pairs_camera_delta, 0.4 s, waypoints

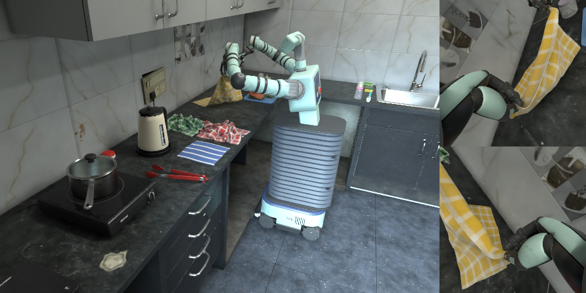R 139 -571 2299, -2 89 45, -98 -10 17, 0, tips 10 36 102, 18 46 105, 4 49 104. L 34 -468 2085, -2 89 45, 48 40 -78, 0, tips 8 -41 101, 19 -39 102, 3 -49 105. Base. Camera 1597, 2 -89 -45

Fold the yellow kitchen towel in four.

R: position x=+15 y=-2 z=-19 rotation rx=+0.3 ry=-1.1 rz=-0.1 thumb thumb_x=+6 thumb_y=+24 thumb_z=-13 index index_x=-2 index_y=-17 index_z=-9 middle middle_x=+0 middle_y=-8 middle_z=-3 | L: position x=+13 y=+0 z=-22 rotation rx=-0.1 ry=+0.8 rz=+0.3 thumb thumb_x=+8 thumb_y=-21 thumb_z=-12 index index_x=-3 index_y=+8 index_z=-5 middle middle_x=+1 middle_y=+10 middle_z=-5 | base forward=+0 left=+0 turn_left=+0.0
